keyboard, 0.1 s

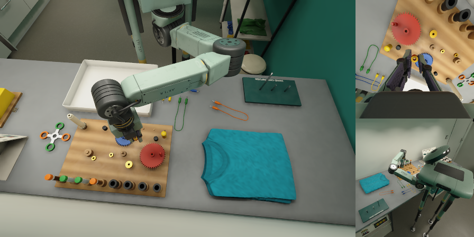R -156 561 200, -1 100 -1, -90 -1 -44, 16. Base. Camera 720, 0 90 44, 100 0 0

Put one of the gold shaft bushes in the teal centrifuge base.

> d28 w11 q4 x16
